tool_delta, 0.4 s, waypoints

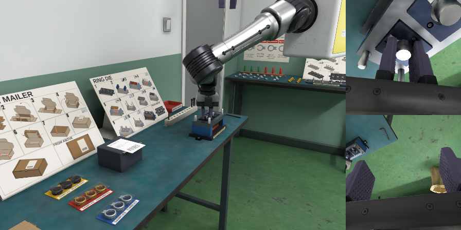R 318 -122 1689, 0 100 0, 73 0 68, 94. L 154 379 1172, 0 100 0, 100 0 0, 21. Base. Camera 1271, 0 31 95, 100 0 0

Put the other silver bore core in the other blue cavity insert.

L500500500500499500510 B500500500
